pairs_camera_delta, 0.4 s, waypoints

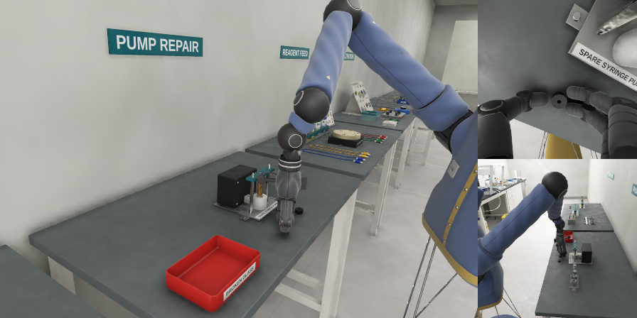R 132 194 925, -3 95 31, 16 -30 94, 28, tips 0 -26 159, 15 24 160, -15 24 160. Camera 1289, 4 -95 -31

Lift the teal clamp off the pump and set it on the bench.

position x=+1 y=-19 z=-6 rotation rx=+0.0 ry=-0.5 rz=+0.7 grip=-1 thumb thumb_x=+0 thumb_y=+1 thumb_z=+0 index index_x=+0 index_y=+0 index_z=+0 middle middle_x=+0 middle_y=+0 middle_z=+0
